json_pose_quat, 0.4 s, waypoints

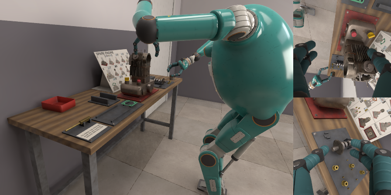R 466 -314 795, 70 48 -54, 71 -39 58, 42, tips 0 -35 145, 12 25 147, -12 23 147. L 487 114 973, 4 -25 -97, 99 17 0, 103, tips 0 61 146, 12 -60 147, -12 -60 147. Base. Camera 60 1031 1063, 39 -86 -33, -91 -42 4
{"right": {"position": [0.466, -0.314, 0.795], "rotation": [0.038, 0.682, 0.550, 0.480], "gripper": 0.042, "thumb": [0.000, -0.035, 0.145], "index": [0.012, 0.025, 0.147], "middle": [-0.012, 0.023, 0.147]}, "left": {"position": [0.487, 0.114, 0.973], "rotation": [0.099, 0.639, 0.758, -0.084], "gripper": 0.103, "thumb": [0.000, 0.061, 0.146], "index": [0.012, -0.060, 0.147], "middle": [-0.012, -0.060, 0.147]}, "base": [0.000, 0.000, 0.000]}

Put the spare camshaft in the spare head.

{"right": {"position": [0.462, -0.305, 0.767], "rotation": [0.061, 0.712, 0.247, 0.655], "gripper": 0.022, "thumb": [0.000, -0.021, 0.143], "index": [0.012, 0.013, 0.145], "middle": [-0.012, 0.013, 0.145]}, "left": {"middle": [-0.012, -0.059, 0.147]}}
